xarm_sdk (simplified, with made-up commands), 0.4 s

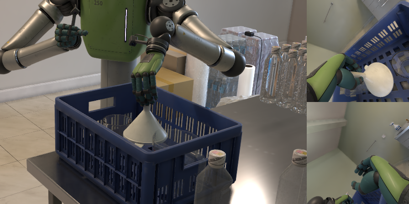R 440 17 359, 50 85 18, 80 -53 29, 24, tips 15 27 124, 21 66 125, 4 66 125, -13 68 121, -27 69 109. L 590 294 217, 12 23 -97, -94 33 -4, 11, tips 15 -35 124, 20 -61 126, 3 -61 125, -13 -55 122, -28 -57 110. Camera 1832 641 692, -91 -24 -35, -27 96 6
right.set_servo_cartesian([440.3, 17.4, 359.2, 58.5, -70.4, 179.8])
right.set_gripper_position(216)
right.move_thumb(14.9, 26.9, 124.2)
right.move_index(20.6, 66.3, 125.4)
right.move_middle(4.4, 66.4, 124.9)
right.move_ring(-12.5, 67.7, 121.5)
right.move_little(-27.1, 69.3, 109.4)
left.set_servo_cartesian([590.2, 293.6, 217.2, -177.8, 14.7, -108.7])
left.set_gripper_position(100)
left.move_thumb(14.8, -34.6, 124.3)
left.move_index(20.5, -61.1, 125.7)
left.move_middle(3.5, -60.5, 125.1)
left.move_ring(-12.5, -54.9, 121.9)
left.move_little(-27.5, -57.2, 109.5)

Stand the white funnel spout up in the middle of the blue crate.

right.set_gripper_position(218)
right.move_thumb(15.3, 26.7, 124.0)
right.move_index(20.6, 66.2, 125.5)
right.move_ring(-12.5, 67.7, 121.4)
right.move_little(-27.0, 68.9, 109.4)
left.set_servo_cartesian([596.2, 295.5, 172.4, -177.7, 14.8, -108.7])
left.set_gripper_position(0)
left.move_thumb(16.8, -52.5, 118.3)
left.move_index(19.9, -48.7, 121.5)
left.move_middle(4.1, -53.9, 122.3)
left.move_ring(-12.5, -54.8, 121.9)
left.move_little(-27.5, -57.1, 109.5)
